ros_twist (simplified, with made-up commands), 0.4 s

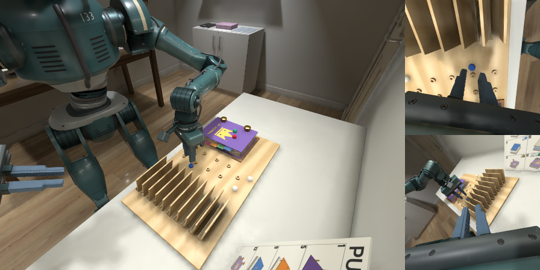R 415 -164 236, 26 87 -42, 80 -43 -41, 12. L 406 154 69, -1 1 -100, -99 17 1, 24. Base. Camera 777 -105 522, -59 50 -63, 67 75 -2

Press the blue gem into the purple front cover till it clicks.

right_twist: {linear: {x: 0.000, y: 0.000, z: 0.000}, angular: {x: 0.00, y: 0.00, z: 0.00}}
right_gripper: {position: 0.012}
left_twist: {linear: {x: -0.001, y: -0.001, z: -0.017}, angular: {x: 0.00, y: 0.00, z: 0.00}}
left_gripper: {position: 0.024}
cmd_vel: {linear: {x: 0.000, y: 0.000}, angular: {z: 0.000}}
